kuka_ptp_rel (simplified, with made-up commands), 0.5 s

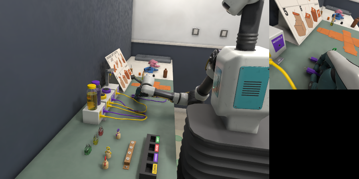R joints 9 30 96 -8 -80 99, 482 -496 1, 41 2 -91, 3 -100 0, 2, tips 18 35 106, 18 58 107, 6 44 66, -10 41 59, -21 40 54. Torso joints 299. Base. Camera 297 754 573, 14 -92 -37, -98 -17 5

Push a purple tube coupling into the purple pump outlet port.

PTP_REL {A1 3.83, A2 -4.85, A3 10.59, A4 -10.58, A5 -9.88, A6 7.21}
GRIP(0.0)
SET_thumb({thumb_x 1.0, thumb_y 8.3, thumb_z -4.2})
SET_index({index_x 1.9, index_y -7.4, index_z -4.6})
SET_middle({middle_x 0.0, middle_y 0.8, middle_z -2.2})
SET_ring({ring_x -0.1, ring_y 1.3, ring_z -3.6})
SET_little({little_x -0.4, little_y 1.1, little_z -2.1})
